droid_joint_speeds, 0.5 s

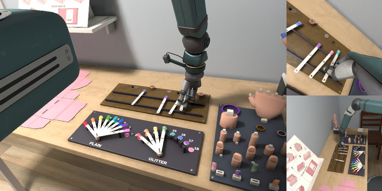R joints 21 79 78 20 -12, 523 -173 831, -55 8 -83, 82 -14 -56, 0, tips 43 45 120, 20 45 120, 5 40 63. Torso joints 863. Base. Camera -45 -256 1273, 76 33 -56, 34 -93 -9

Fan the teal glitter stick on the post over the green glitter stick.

[0.07, -0.27, 0.49, -0.16, 0.01, 1.00, 0.000, 0.000, 0.000, 0.000, 0.000, 0.000, 0.000, 0.000, 0.000, 0.000, 0.000, 0.000, 0.000]
